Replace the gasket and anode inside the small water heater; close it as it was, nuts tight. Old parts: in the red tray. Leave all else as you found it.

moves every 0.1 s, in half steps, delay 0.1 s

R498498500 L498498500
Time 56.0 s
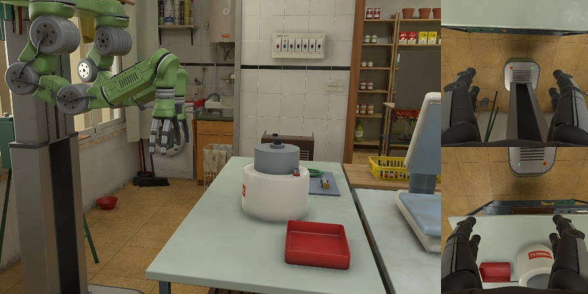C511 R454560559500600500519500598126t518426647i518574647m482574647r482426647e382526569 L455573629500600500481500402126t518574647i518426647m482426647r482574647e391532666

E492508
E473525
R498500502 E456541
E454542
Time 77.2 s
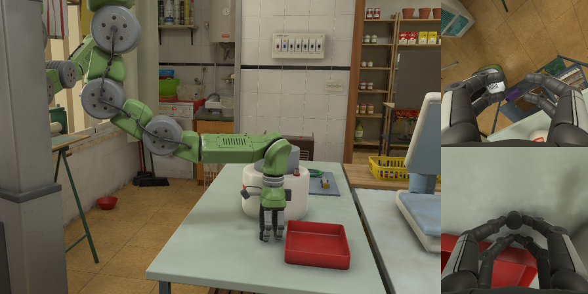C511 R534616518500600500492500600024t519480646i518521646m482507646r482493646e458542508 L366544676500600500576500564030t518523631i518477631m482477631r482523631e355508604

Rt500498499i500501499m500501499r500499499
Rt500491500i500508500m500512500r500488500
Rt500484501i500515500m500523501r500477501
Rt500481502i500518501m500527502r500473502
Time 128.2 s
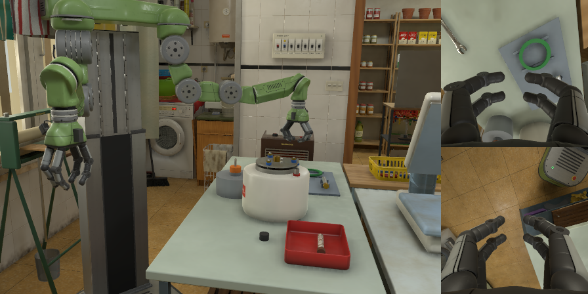C511 R404568486499600499549501587030t519477646i518523647m482524646r482477646e384526558 L580583688499600500582500443030t518523631i518477631m482477631r482523631e505527672

L482538616502480498500
L478538615502480498500
L471538614502478498500
L466536614502478500500
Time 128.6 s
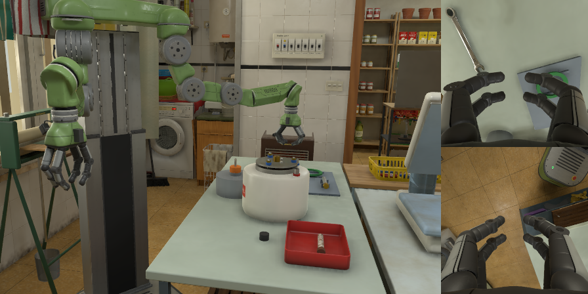C511 R404568486499600499549501587030t519477646i518523647m482524646r482477646e384526558 L576592713500600499590500456030t518523631i518477631m482477631r482523631e505529683

L459538613500480500500
L455538611500480500500
L454534601502480500500
L457528587502482498500
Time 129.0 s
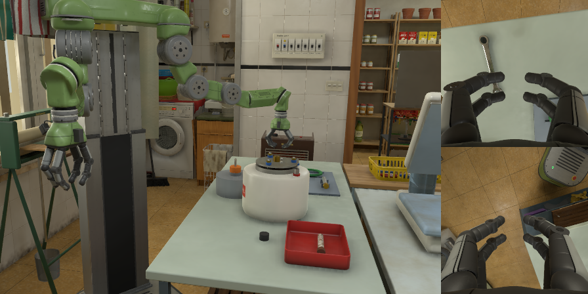C511 R404567486499600499549501587030t519477646i518523647m482524646r482477646e384526558 L567600736499600499596500470030t518523631i518477631m482477631r482523631e503530695

L463522566502486498500
L471516547502492500500
L485506526502496500500
L493502507
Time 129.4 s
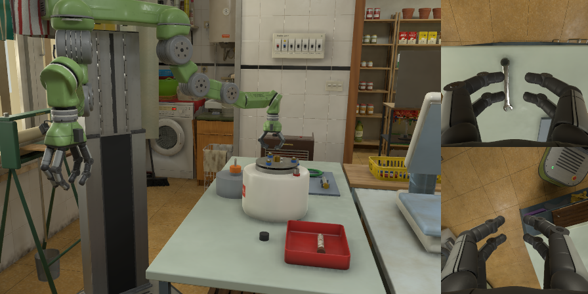C511 R404568486499600499549501587030t519477646i518523647m482524646r482477646e384526558 L562604747500600499597500478030t518523631i518477631m482477631r482523631e501530701

L498498500
hold
hold
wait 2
L496498498
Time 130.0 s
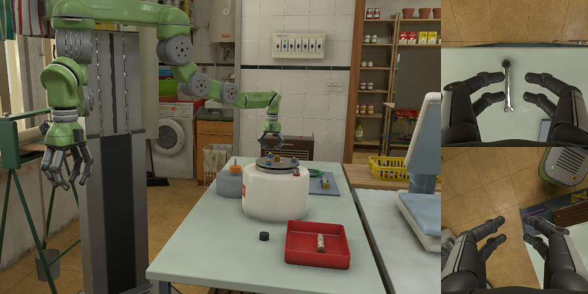C511 R404568486499600499549501587030t519477646i518523647m482524646r482477646e384526558 L562604747500600500597500478030t518523631i518477631m482477631r482523631e501530700

hold
L498498498
hold
hold
Rt500496501i500505500m500504501r500496501
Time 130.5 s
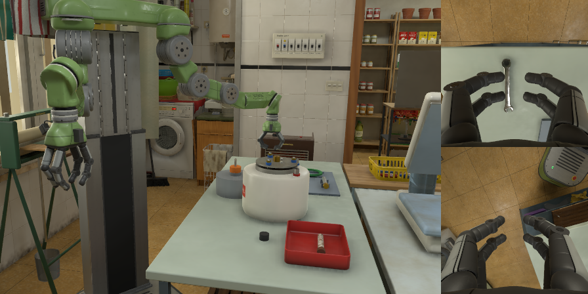C511 R404568486499600499549501587030t519477646i518523647m482524646r482477646e384526558 L562604747500600500597500478030t518523631i518477631m482477631r482523631e501530700

Rt500476503i500525502m500524503r500476503
Rt500448497i500553497m500553497r500447497
Rt500437486i500568485m500568485r500432485
Rt500448479i500557479m500557479r500443479
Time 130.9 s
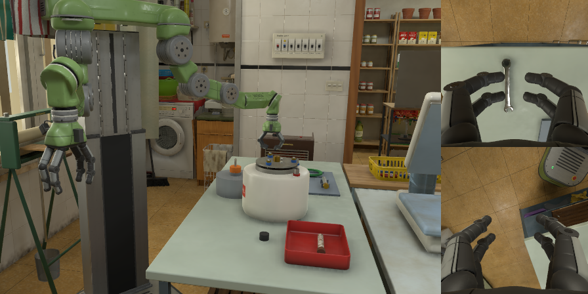C511 R404568486499600499549501587100t519441648i518557649m482557649r482443649e384526558 L562604747500600500597500478030t518523631i518477631m482477631r482523631e501530700

Rt500470482
hold
hold
Rt500491493
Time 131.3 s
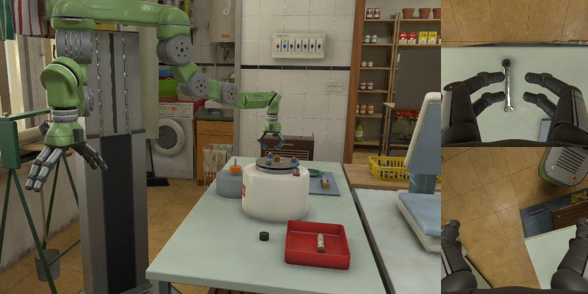C511 R404568486499600499549501587126t519401630i518602629m482602629r482399629e384526558 L562604747500600500597500478030t518523631i518477631m482477631r482523631e501530700

Rt500498497
hold
L490506503500498500500
L479522508
L475534511500496500500
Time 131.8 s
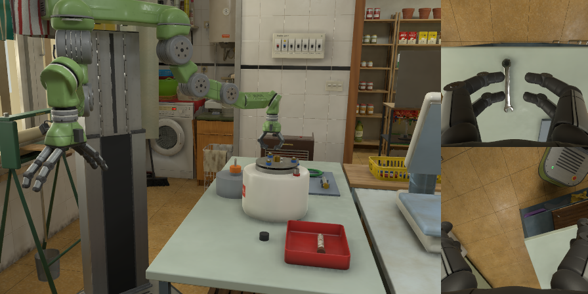C511 R404568486499600499549501587126t519399627i518602629m482602629r482398629e384526558 L561605747500600500598500478030t518523631i518477631m482477631r482523631e501530700

L479538508
L486538505
L494532503
L498526500
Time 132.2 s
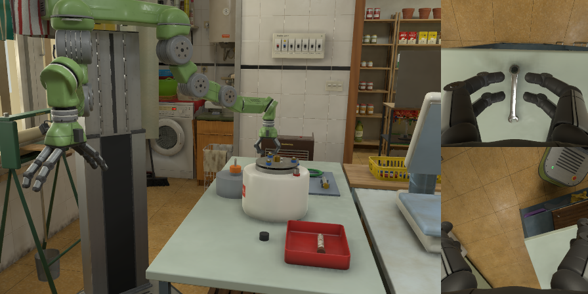C511 R404568486499600499549501587126t519400627i518602629m482602629r482398629e384526558 L557614749500600500598500480030t518523631i518477631m482477631r482523631e499533701

L498522500
L498514500
hold
L496500500
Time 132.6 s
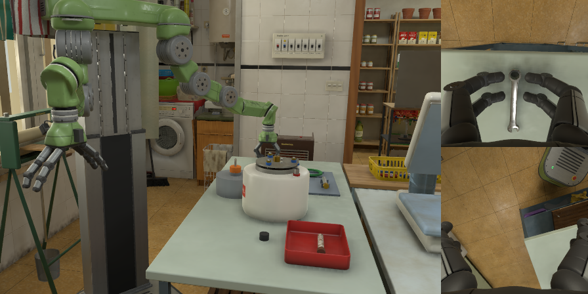C511 R404568486499600499549501587126t519400627i518602629m482602629r482398629e384526558 L557618749500600500598500480030t518523631i518477631m482477631r482523631e500534702

hold
L498498500
L500500500
L498504500
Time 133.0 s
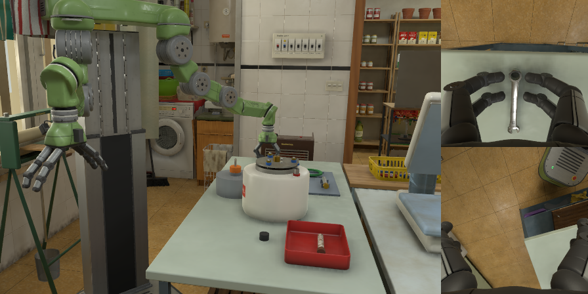C511 R404568486499600499549501587126t519400627i518602629m482602629r482398629e384526558 L557618749500600500598500480030t518523631i518477631m482477631r482523631e500534702

L498508500
L498508500
L496508500
L496508500
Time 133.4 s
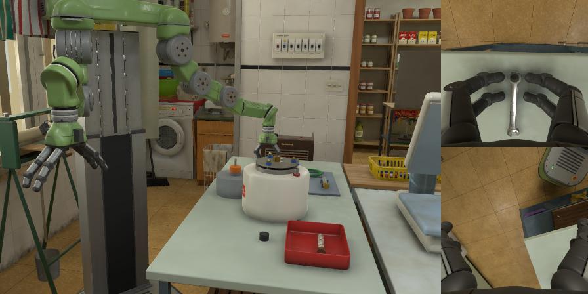C511 R404568486499600499549501587126t519400627i518602629m482602629r482398629e384526558 L557620749500600500598500480030t518523631i518477630m482477630r482523630e501534702

L496508500
L498498500
hold
hold
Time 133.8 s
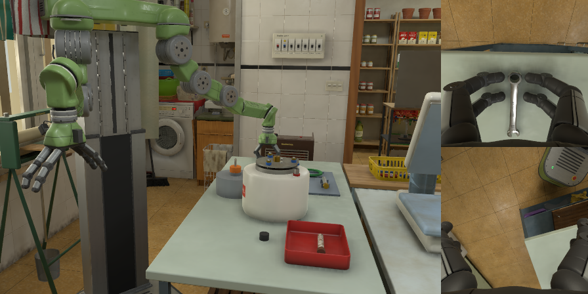C511 R404568486499600499549501587126t519400627i518602629m482602629r482398629e384526558 L557620749500600500598500480030t518523631i518477630m482477630r482523630e501534702

hold
Lt500501500
hold
L496498500t500495500i500505500m500505500r500495500
hold
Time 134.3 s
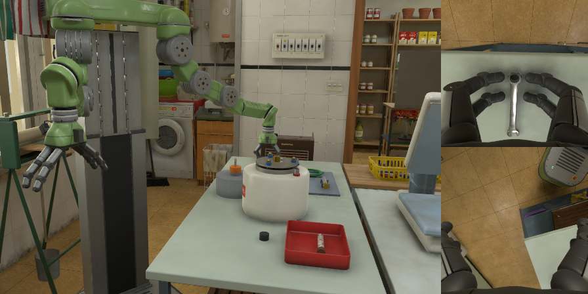C511 R404568486499600499549501587126t519400627i518602629m482602629r482398629e384526558 L557620749500600500598500480029t518522630i518478630m482478630r482522630e501534702

hold
Lt500497500i500505500m500505500r500495500
Li500505500m500505500r500495500
Lt500498500i500505500m500505500
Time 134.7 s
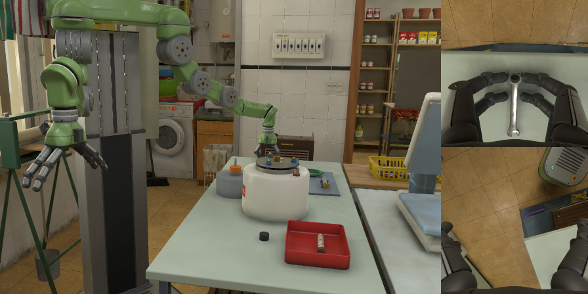C511 R404568486499600499549501587126t519400627i518602629m482602629r482398629e384526558 L557620749500600500598500480018t518517630i518483630m482483630r482517630e501534702

Lt500502500i500500501m500505500r500495500
Li500499500m500505500r500495500
Lm500505500r500498500
Lt500497499i500504498m500503498r500497498
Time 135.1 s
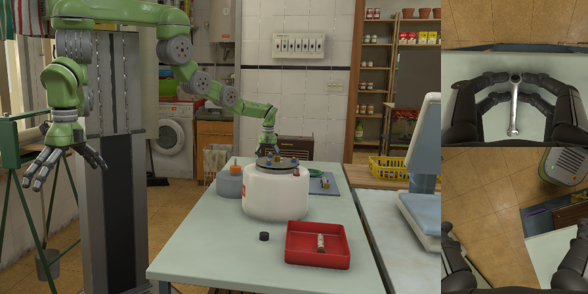C511 R404568486499600499549501587126t519400627i518602629m482602629r482398629e384526558 L557620749500600500598500480019t518519631i518484631m482488631r482513631e501534702

Lt500491496i500513493m500510493r500489493
Lt500487493i500519489m500517488r500482488
Lt500487493i500519489m500518488r500481488
Li500519489
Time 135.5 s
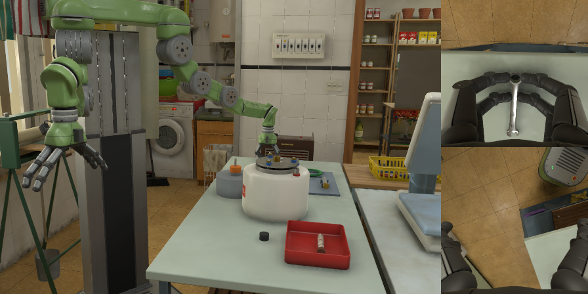C511 R404568486499600499549501587126t519400627i518602629m482602629r482398629e384526558 L557620749500600500598500480014t518516630i518486630m482489629r482512629e501534702

L498486500
L498464500i500519488
L500446498
L501438494
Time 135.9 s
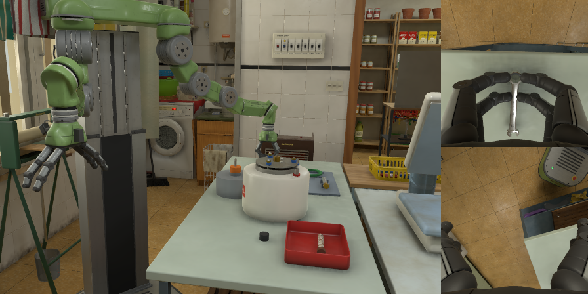C511 R404568486499600499549501587126t519400627i518602629m482602629r482398629e384526558 L557614749500600500598500480013t518516630i518486630m482489630r482512629e499534701

L510440481
L524446463498502500500
L540456440498506500500
L554464418498506500500
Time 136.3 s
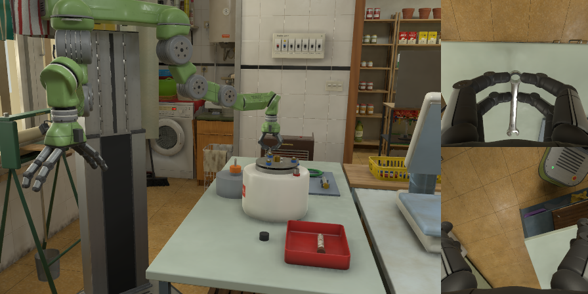C511 R404568486499600499549501587126t519400627i518602629m482602629r482398629e384526558 L561604743500600500598500479013t518516630i518486630m482489630r482512629e499533698

L560466403500508500500
L556466396500508500500
L551468392498508500500
L547466391498508500500
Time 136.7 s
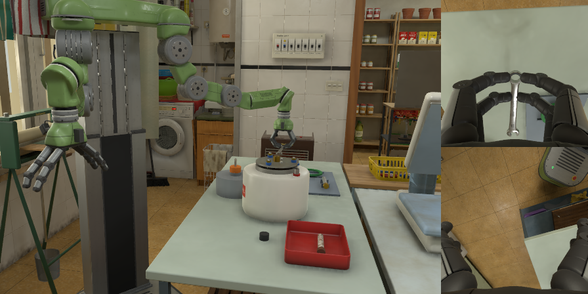C511 R404568486499600499549501587126t519400627i518602629m482602629r482398629e384526558 L575596719500600500596500473013t518516630i518486630m482489630r482512629e505531686

L541466389498508500500
L537466388498506500500
L531468386498508500500
L526466383498508500500
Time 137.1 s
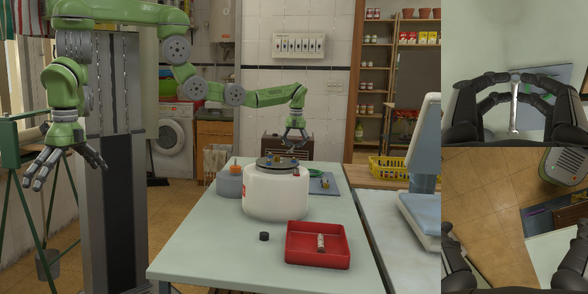C511 R404568486499600499549501587126t519400627i518602629m482602629r482398629e384526558 L583591698500600500595500468013t518516630i518486630m482489630r482512629e509530678

L518466382498508500500
L514466382498508500500
L508468383498508500500
L504466381496508500500
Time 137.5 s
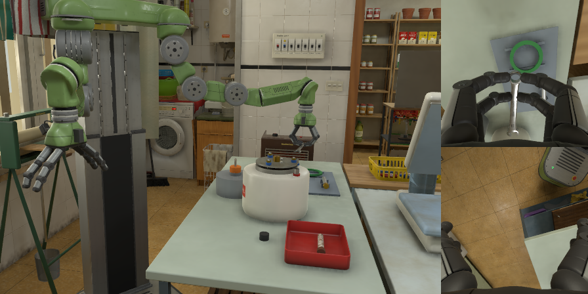C511 R404568486499600499549501587126t519400627i518602629m482602629r482398629e384526558 L588583669500600500592500462013t518516630i518486630m482489630r482512629e511527664

L498466380496506500500
L492466380498506500500
L486466381498508500500
L480466383498508500500
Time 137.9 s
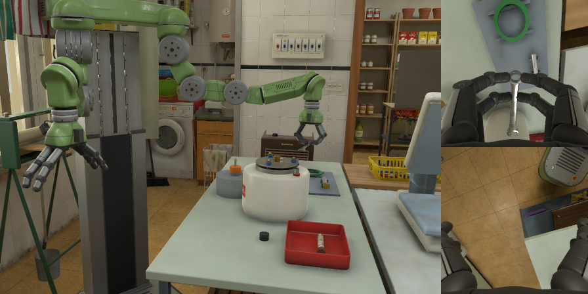C511 R404568486499600499549501587126t519400627i518602629m482602629r482398629e384526558 L587576643499600499590500457013t518516630i518486630m482489630r482512629e511525653

L476466384498508500500
L470468384498508500500
L467474391498508500500t500488492i500520487m500518489r500482490
L466484401498506500500
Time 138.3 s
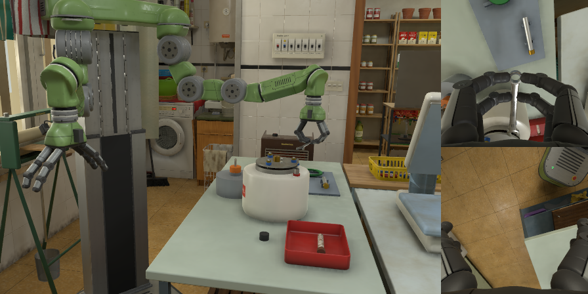C511 R404568486499600499549501587126t519400627i518602629m482602629r482398629e384526558 L582570619499600498587500451013t518516630i518486630m482489630r482512630e509522642

L470498423498506500500
L479512450
L487514475
L493506493
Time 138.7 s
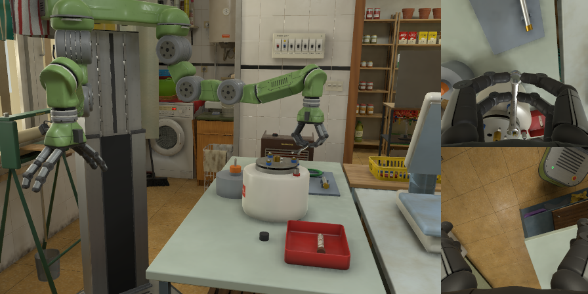C511 R404568486499600499549501587126t519400627i518602629m482602629r482398629e383526558 L577572606499600498586500449013t518515630i518486630m482489630r482512630e507524636

hold
hold
hold
hold
Rt500503503i500497502m500497502r500503502 L489506495498498502500
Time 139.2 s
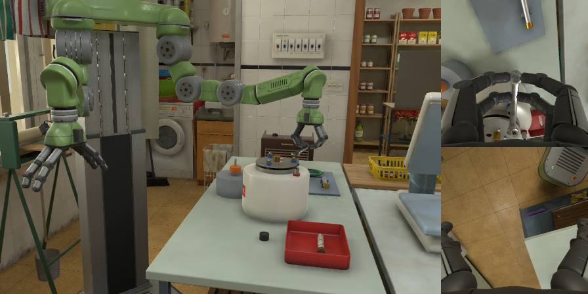C511 R404568486499600499549501587126t519400627i518602629m482602629r482398629e383526558 L577572606499600498586500449013t518515630i518486630m482489630r482512630e507524636

Rt500509507i500491505m500491505r500509505 L483514490498494504500
Rt500512510i500487508m500487508r500513508 L483512490498496502500
Rt500511509i500487508m500488508r500512508 L491502491
Rt500502501i500497502m500497502r500503502 L495496492
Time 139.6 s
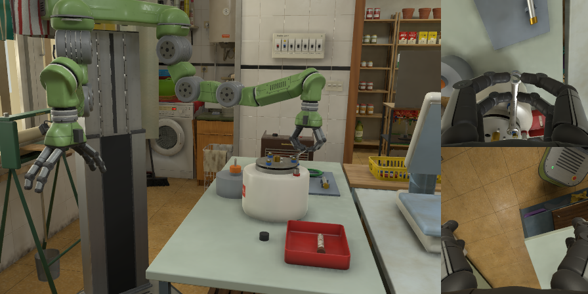C511 R404568486499600499549501587126t519407634i518594634m482594634r482406634e383526558 L575575604498600497587501451013t518515630i518486630m482489630r482512630e506526636

Rt500500501i500498502m500497502r500502502 L497496494
Rt499500500i500499500m500497501r500502501 L503498494500506500500
Rt500504503i500494503m500493504r500507504 L511498491500512500500
Rt500503502i500497502m500498502r500503502 L521498486498520500500
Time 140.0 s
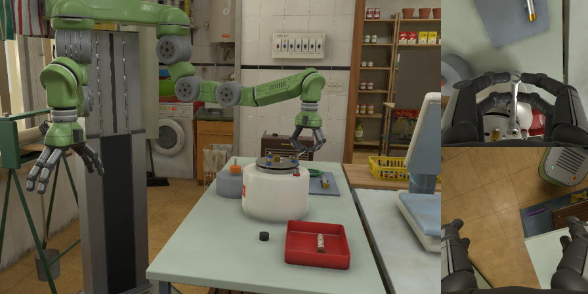C511 R404568486499600499549501587126t518411637i518588637m482587638r482412638e383526558 L575574602498600497586500449013t518515630i518486630m482489630r482512630e507525635

Rt500503501i500497502m500498501r500504502 L526496481498526500500
Rt500503501i500497502m500497501r500504502 L530496475500530500500
Rt500500501i500501500m500501499r500499499 L529498473500532498500
Rt500499500i500501500m500502499 L525496471498530498500
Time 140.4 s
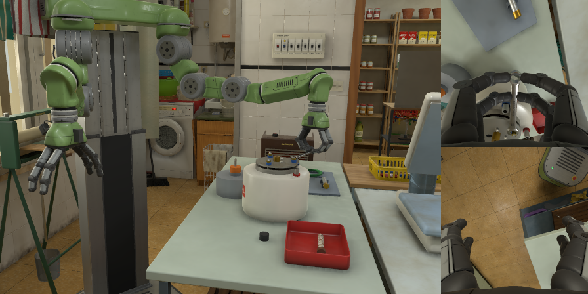C511 R404568486499600499549501587126t519415639i518584640m482583640r482417641e383526558 L581574598496600498574501433013t518516630i518486630m482489630r482511630e514518631

L521496474498528498500
Rm500501500 L516496478500522498500
Rr500499500 L511498485500516498500
L501496492
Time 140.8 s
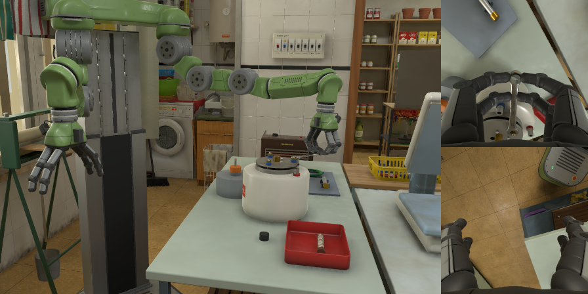C511 R404568486499600499549501587126t519414639i518586639m482586639r482414639e383526558 L586574592496600498560501420013t518516630i518486630m482489630r482511630e519511627

L495496494
L491498495
L489498495
L489498495
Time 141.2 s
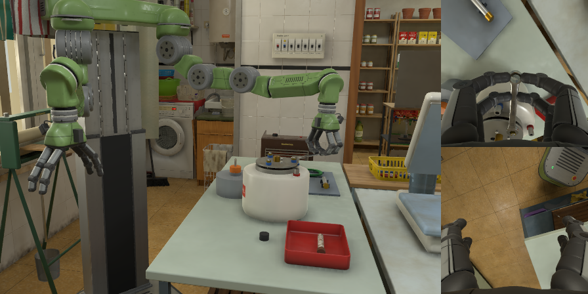C511 R404568486499600499549501587126t519414639i518586640m482586639r482414639e383526558 L586574591497600498558500419013t518516630i518486630m482489630r482511630e518511626

L490498497
hold
hold
L496496502
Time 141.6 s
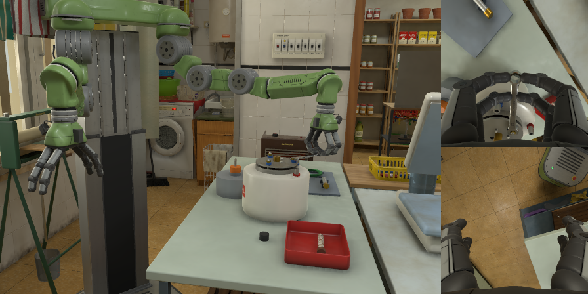C511 R404568486499600499549501587126t519414639i518586640m482586639r482414639e383526558 L585574590497600498558500419013t518515630i518486630m482489630r482511630e517513626

hold
L494498503500498500500
L489498509500492500500
Re502502496 L484498518500484500500e489510509
L480496522500478500500
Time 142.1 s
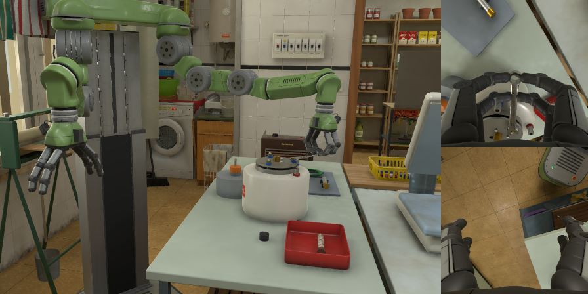C511 R404568486499600499549501587126t519414639i518586640m482586639r482414639e383527558 L583574591497600498563500423013t518516630i518486630m482489630r482511630e516514627

L478496522500476500500
L474500523500476502500
L472498523500476502500
L470498523500474502500
